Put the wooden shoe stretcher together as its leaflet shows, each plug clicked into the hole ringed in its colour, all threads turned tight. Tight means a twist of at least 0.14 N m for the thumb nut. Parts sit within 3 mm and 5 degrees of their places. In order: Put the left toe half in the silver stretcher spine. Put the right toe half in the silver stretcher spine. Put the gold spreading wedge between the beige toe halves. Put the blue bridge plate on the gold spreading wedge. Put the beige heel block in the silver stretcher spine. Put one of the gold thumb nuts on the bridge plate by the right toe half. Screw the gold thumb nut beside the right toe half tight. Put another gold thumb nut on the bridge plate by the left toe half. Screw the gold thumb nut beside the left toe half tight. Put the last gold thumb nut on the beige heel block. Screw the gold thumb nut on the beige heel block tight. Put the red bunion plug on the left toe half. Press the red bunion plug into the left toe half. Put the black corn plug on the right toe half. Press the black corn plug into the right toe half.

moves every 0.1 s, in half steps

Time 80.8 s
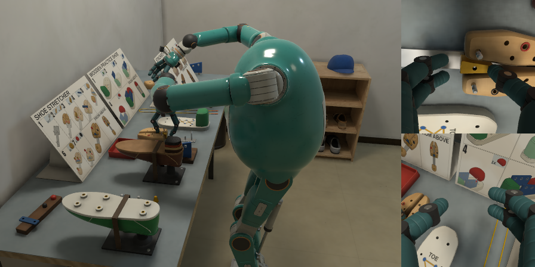C528 R444654676427563475467499594047t500467645i512532647m488532646e553615727 L460697624490600498402491516046t500532645i512469647m488469646e469628551

L500498498
L500494498t500499500
L500490500
L498488500t500500501
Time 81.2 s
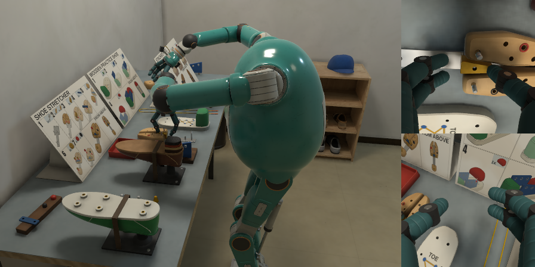C528 R444654676427563475467499594047t500467645i512532647m488532646e553615727 L460696624491600498402491516045t500531645i512469647m488469646e469627551

L498492500
L500496500
hold
hold
hold
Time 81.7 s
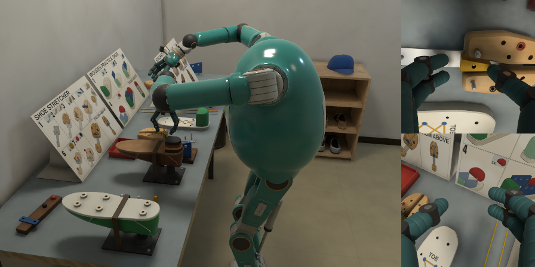C528 R444654676427563475467499594047t500467645i512532647m488532646e553615727 L460695624491600498402491516045t500532646i512469647m488469646e469627551

L500484500t500501500m500499500
L500468500
L500464500
L502470500
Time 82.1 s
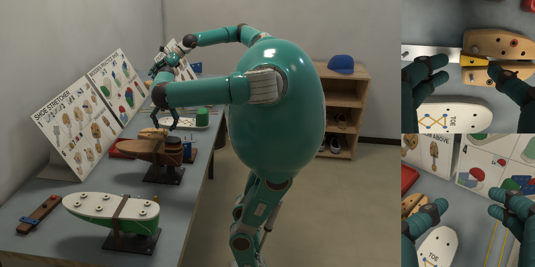C528 R444653676427563475467499594047t500467645i512532647m488532646e553615727 L460690624491600498402491516046t500532646i512469647m488469646e468624550

L500482500
hold
hold
L500474496494514501500
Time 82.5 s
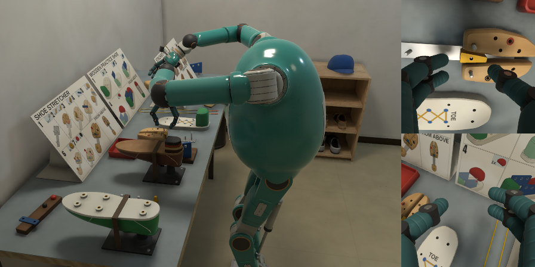C528 R444654676427563475467499594047t500467645i512532647m488532646e553615727 L460688624491600498402491516046t500532646i512469647m488469646e468623550

L497448488488532501500
L488436461482548504500
L481442432479558506500
L473450412477564510500
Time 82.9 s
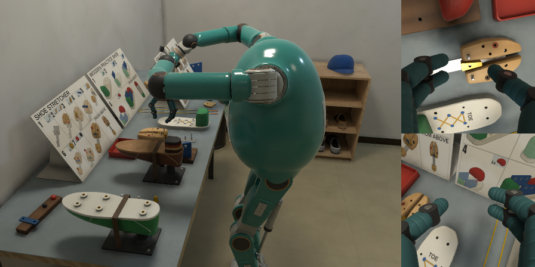C528 R444654676427563475467499594047t500467645i512532647m488532646e553615727 L458676615485598490412492547046t500532646i512469647m488469646e466613546

L472458404477564514500
L472462400478564516500
L472466398480564518500
L470468399482564520500
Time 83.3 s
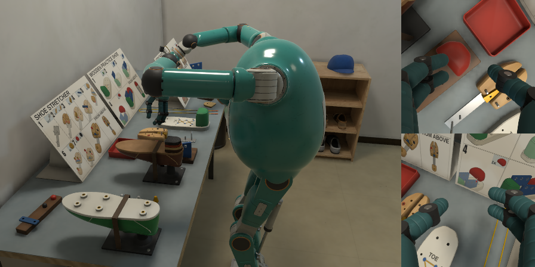C528 R444654676427563475467499594047t500467645i512532647m488532646e553615727 L451667594467593486445493584046t500532646i512469647m488469646e464603528

L470470397486562521500
L469472395488562523500
L469474395490562523500
L472474396494562525500
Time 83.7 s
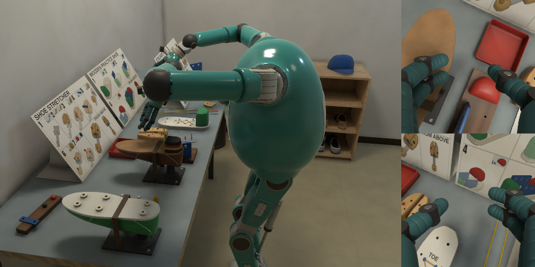C528 R444654676427563475467499594047t500467645i512532647m488532646e553615727 L444661572447585499490496599046t500532646i512469647m488469646e471596500

L472476396496562524500
L472478400498560524500
L470480402502556524500
L472482402504556522500
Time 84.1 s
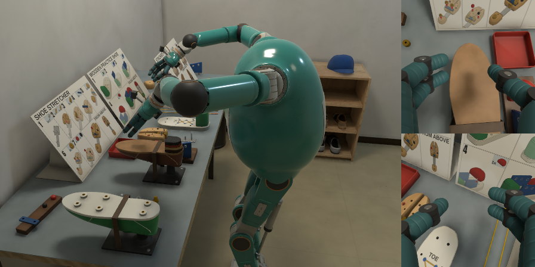C528 R444654676427563475467499594047t500467645i512532647m488532646e553615727 L438656552438574524535498594047t500532646i512469647m488469646e495593468

L475484408506554520500
L479488426508544515500
L482492445507532513500
L487496471505518510500
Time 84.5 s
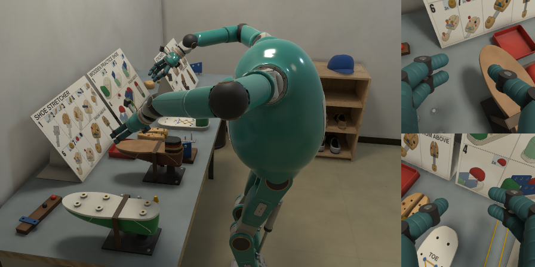C528 R445654676427563475467499594047t500467645i512532647m488532646e553615727 L433653536441565548563500578047t500532646i512469647m488469646e516588457

hold
hold
hold
hold
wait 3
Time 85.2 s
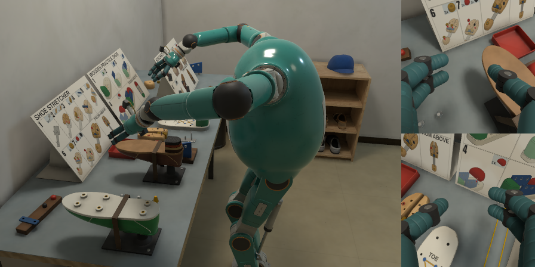C528 R444654676427563475467499594047t500467645i512532647m488532646e553615727 L433653535441564550565500576047t500532646i512469647m488469646e517588457

B500501497
B499503489
B497507477
B495511464
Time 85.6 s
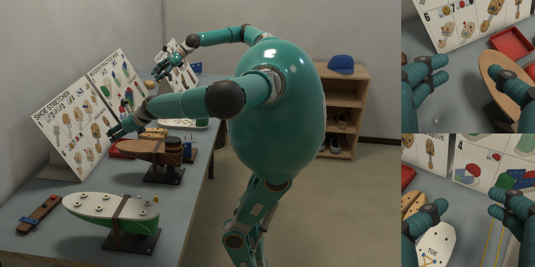C528 R449654679426563478471499596047t500467645i512532647m488532646e558615725 L431653540443564552568500573047t500532646i512469647m488469646e512588457

B494515453
L500500498 B493519443
B493521436
B492523429
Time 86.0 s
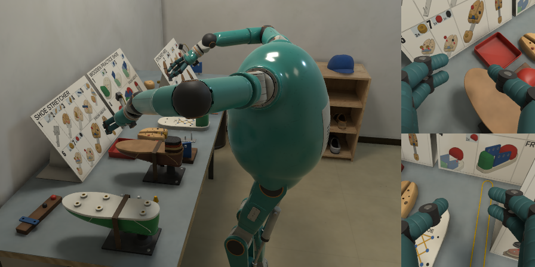C528 R468654689423563492489499599047t500467645i512532647m488532646e582615716 L425653554454564561580500560047t500532646i512469647m488469646e493588459

B492524425
B491525422
B491525422
B492524424
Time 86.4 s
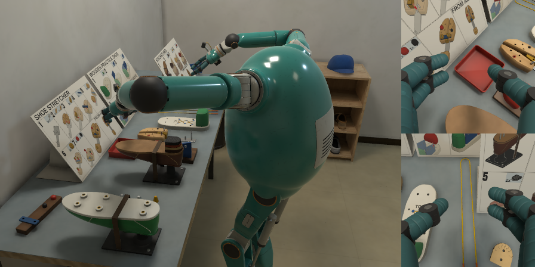C528 R495653696423563510512499599047t500467645i512532647m488532646e612615697 L423653575469564571592500540047t500532646i512469647m488469646e467588467

B492523428
B493521434
B494518442
B494515451
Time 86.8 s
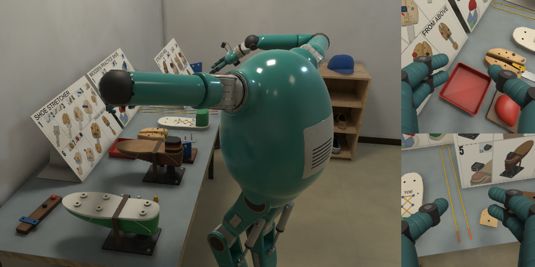C528 R518653697426563524530499595047t500467645i512532647m488532646e634615675 L424653593483564575598500522047t500532646i512469647m488469646e446588479

B495512461
B497509473
B498505486
hold
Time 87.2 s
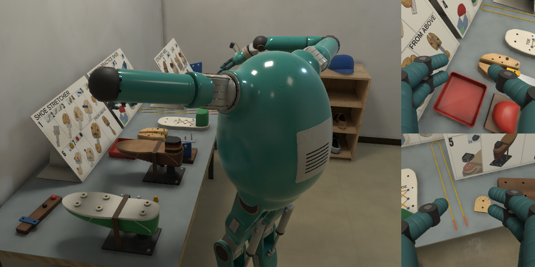C528 R526654697428563529537499593047t500467645i512532647m488532646e642615664 L425653599488564576599500515047t500532646i512469647m488469646e437588485

hold
hold
hold
hold
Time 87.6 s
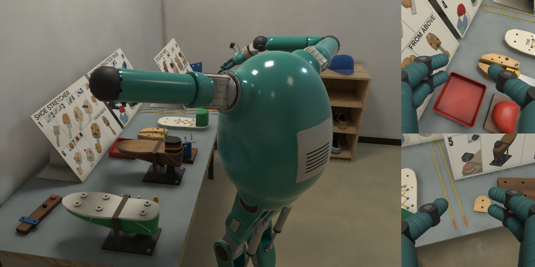C528 R526654697428563529537499593047t500467645i512532647m488532646e642615664 L425653599488564576599500515047t500532646i512469647m488469646e437588485

L490496481494488499500t500504500i500496500m500496500
L482496460486474497500t500512500i500487500m500488500
L472500437481462494500t500514500i500486500m500486500
L462506419479452490500t500510500
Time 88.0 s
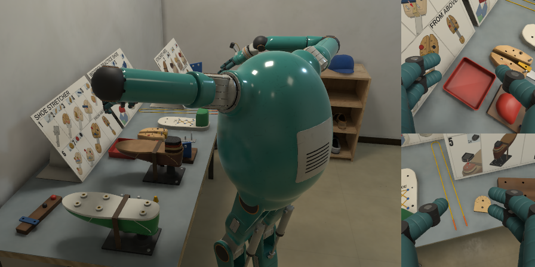C528 R526654697428563529537499593047t500467645i512532647m488532646e642615664 L421653591478570568595500531065t500542646i512460647m488460647e440587481

L455510410479448486500m500495500
L452514406484448483500
L450516402490448483500
L450518400494446482500
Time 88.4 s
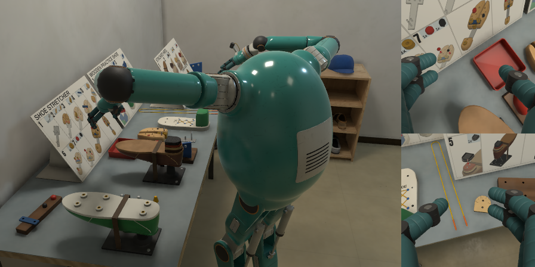C528 R526654697428563529537499593047t500467645i512532647m488532646e642615664 L409657568463581545572495569074t500546646i512455647m488455647e446584474

L452518402500448482500
L450520402504448483500
L450520402507448485500e529496471
L450520402507446485500e526498475
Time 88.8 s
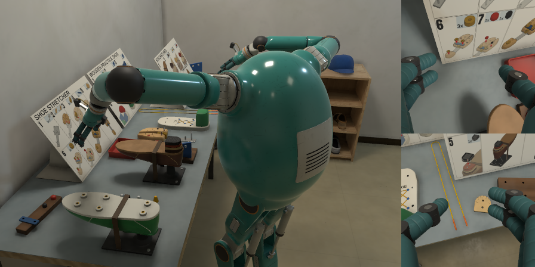C528 R526653697428563529537499593047t500467645i512532647m488532646e642615664 L398661547459585532539485591074t500546646i512455647m488455647e453582467

L450518402509446485500e524496480
L450524402509444485500e519496486
L450520404511444487500e515498488
L450522402511444487500
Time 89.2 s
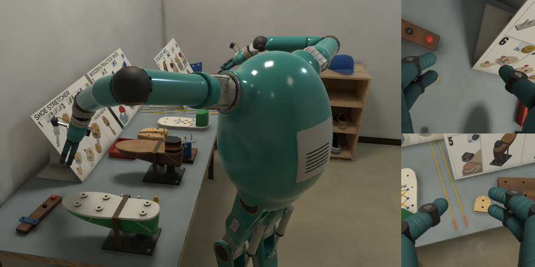C528 R526654697428563529537499593047t500467645i512532647m488532646e642615664 L387666526457588521497475597074t500546646i512455647m488455647e457582463

L450522402509442487500
L450522404506442483500
L450524404506440479500
L448526407506438475500
